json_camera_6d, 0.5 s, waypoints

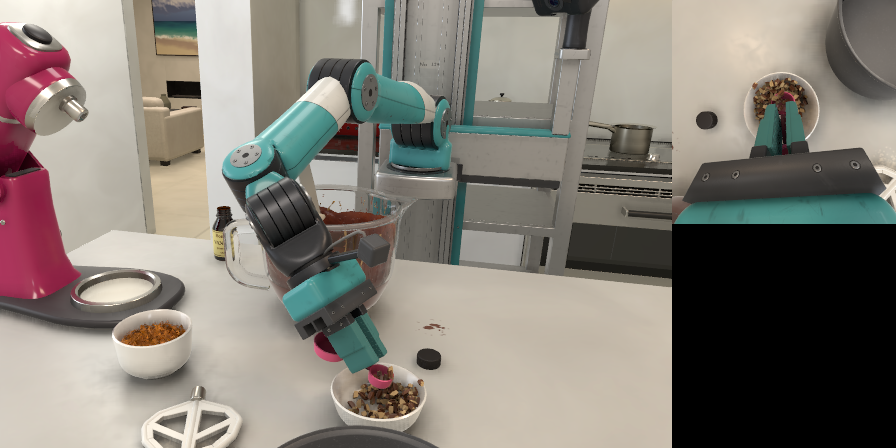R 33 147 598, 52 85 -11, -55 23 -80, 9. Camera 418, 1 -95 -32
{"arm": {"position": [0.033, 0.147, 0.598], "rotation": [0.657, -0.471, -0.589, -0.551, 0.234, -0.801], "gripper": 0.009}}

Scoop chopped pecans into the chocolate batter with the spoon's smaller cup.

{"arm": {"position": [0.033, 0.147, 0.598], "rotation": [0.657, -0.470, -0.589, -0.551, 0.234, -0.801], "gripper": 0.000}}
